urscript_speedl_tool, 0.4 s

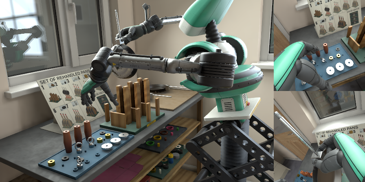R -85 53 1243, -49 44 -75, -84 1 55, 7, tips 17 32 124, 17 62 125, 6 45 63, -10 42 56, -22 42 51. L -141 258 891, 24 91 35, 83 -1 -55, 96, tips 15 12 123, 21 -106 124, 4 -106 125, -13 -107 122, -28 -104 102. Base. Camera 490, -1 25 97, 100 6 0

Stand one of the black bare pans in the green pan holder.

speedl(in_tool([0.052, -0.018, 0.111, 0.00, 0.00, 0.00]), a=5) # right
rq_move(255) # right
set_thumb([0.002, 0.000, 0.000]) # right
set_index([0.000, 0.000, 0.000]) # right
set_middle([0.000, 0.000, 0.000]) # right
set_ring([0.000, 0.000, 0.000]) # right
set_little([0.000, 0.000, 0.000]) # right
speedl(in_tool([0.000, 0.000, 0.000, 0.00, 0.00, 0.00]), a=5) # left
rq_move(0) # left
set_thumb([0.000, 0.000, 0.000]) # left
set_index([0.000, 0.000, 0.000]) # left
set_middle([0.000, 0.000, 0.000]) # left
set_ring([0.000, 0.000, 0.000]) # left
set_little([0.000, 0.000, 0.000]) # left
set_base([0.000, 0.000, 0.000])
